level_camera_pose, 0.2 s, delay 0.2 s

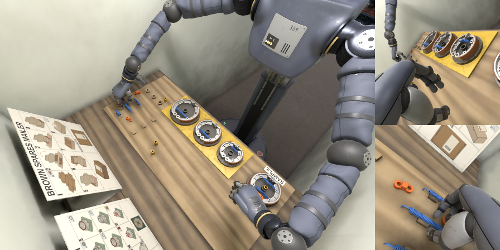R -306 760 633, 0 100 0, -75 0 -66, 10, tips 15 29 124, 16 65 125, 6 44 74, -10 41 66, -21 40 59. L 203 656 134, -17 97 17, 24 21 -95, 31, tips 15 -24 124, 24 -70 125, 7 -70 126, -10 -40 66, -22 -39 60. Base. Camera 800, 3 83 55, 100 -3 0
R424690408500600500425500434010t500500500i500500500m500500500r500500500l500500500 L551664284483597517524521405031t500500500i500500500m500500500r500500500l500500500 B500500500

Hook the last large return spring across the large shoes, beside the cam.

R424692408500600500425500434010m500500499 Li500501500r500500499
